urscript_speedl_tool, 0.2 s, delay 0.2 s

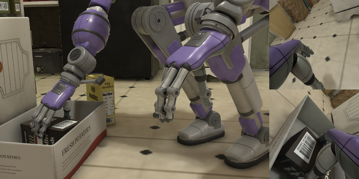R -248 320 900, -25 96 12, -45 0 -89, 96, tips 15 -13 122, 21 108 123, 4 102 126, -12 102 122. L 88 159 548, 0 100 0, 82 0 57, 96, tips 15 12 123, 21 -106 124, 4 -106 125, -13 -107 122. Camera 413, 0 22 97, 100 2 0

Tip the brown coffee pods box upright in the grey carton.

speedl(in_tool([0.003, 0.003, 0.002, 0.20, 0.01, 0.70]), a=5) # right
rq_move(22) # right
set_thumb([0.000, 0.000, 0.000]) # right
set_index([0.000, 0.000, 0.000]) # right
set_middle([0.000, 0.000, 0.000]) # right
set_ring([0.000, 0.000, 0.000]) # right
speedl(in_tool([0.000, 0.000, 0.000, 0.00, 0.00, 0.00]), a=5) # left
rq_move(0) # left
set_thumb([0.000, 0.000, 0.000]) # left
set_index([0.000, 0.000, 0.000]) # left
set_middle([0.000, 0.000, 0.000]) # left
set_ring([0.000, 0.000, 0.000]) # left
